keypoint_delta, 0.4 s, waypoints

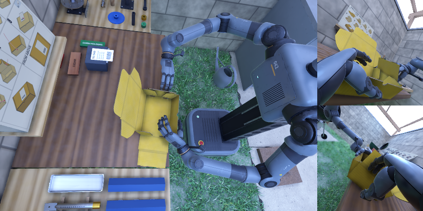R 171 805 460, -8 86 -50, 3 -50 -87, 62, tips 17 8 124, 27 85 125, 6 86 125, -16 86 121. L 199 810 260, -8 13 99, 89 45 2, 86, tips 17 4 124, 28 -97 125, 6 -98 125, -17 -98 121. Base. Camera 1636, 15 91 38, 99 -16 0

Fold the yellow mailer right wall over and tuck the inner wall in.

R501496508499502504499498496t500500500i500501500m500500500r500501500 L499481500498497499506502500t500496501i500501500m500501500r500502500 B500500500
